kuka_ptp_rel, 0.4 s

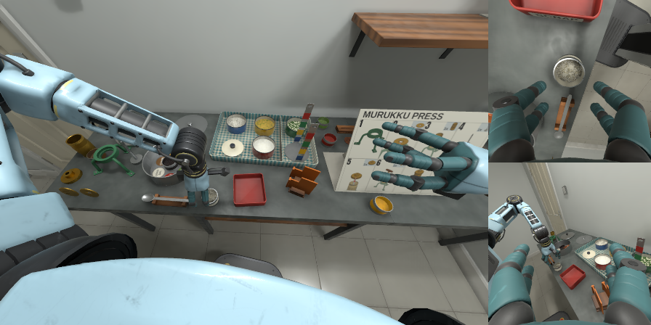R joints -22 50 41 136 130 -64 59, 360 -199 1148, 34 93 -15, 89 -37 -26, 112, tips 19 -66 131, 19 66 131, -19 66 131, -19 -66 131. L joints -54 135 37 136 -89 61 -81, 315 200 883, -4 10 -99, -94 -34 0, 67, tips 18 42 131, 19 -41 131, -19 -41 131, -19 41 131. Torso joints 686. Base. Head 12 55. Camera 123 14 1376, 56 12 -82, 20 -98 0

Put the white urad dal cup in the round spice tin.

R: PTP_REL {A1 0.19, A2 0.23, A3 0.11, A4 -0.01, A5 0.13, A6 0.05, A7 0.27}
L: PTP_REL {A1 -4.77, A2 1.43, A3 -1.46, A4 -1.89, A5 -5.01, A6 -3.16, A7 2.04}
L: GRIP(67.4)
SET_torso({t1 -1.7})
